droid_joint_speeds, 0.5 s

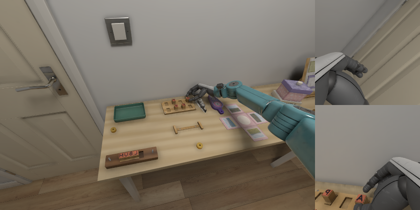R joints 69 42 -69 41 141 -47 -21, 657 -300 38, 0 80 -60, 100 1 0, 15, tips 15 26 124, 16 67 125, 7 43 74. L joints 53 101 18 140 63 -99 155, 376 425 544, 99 -7 -10, -6 -99 10, 96, tips 15 12 123, 21 -106 124, 4 -106 125. Torso joints 265. Base. Head -11 44. Camera 165 -16 503, 70 -14 -70, -20 -98 0

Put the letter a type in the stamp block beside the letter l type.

[-0.03, -0.03, 0.02, -0.02, 0.00, 0.02, -0.02, 0.92, 0.000, 0.009, 0.001, 0.000, -0.009, 0.001, 0.000, 0.001, 0.003, 0.00, 0.00, 0.00, 0.00, 0.00, 0.00, 0.00, 0.00, 0.000, 0.000, 0.000, 0.000, 0.000, 0.000, 0.000, 0.000, 0.000, 0.000, 0.000, 0.000, 0.000, 0.00, 0.00]
